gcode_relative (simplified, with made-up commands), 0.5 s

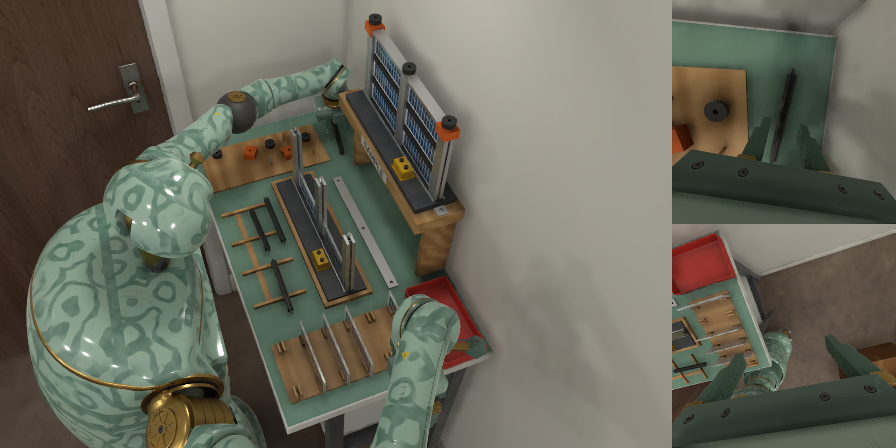R 438 -257 267, 1 0 -100, 0 -100 0, 110. L 600 592 34, 11 14 -98, 99 -14 9, 37. Base. Camera 176 -625 1259, 20 58 -79, 95 -32 1

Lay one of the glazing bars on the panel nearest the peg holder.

T2 G91 G1 X0.0 Y0.0 Z-21.6
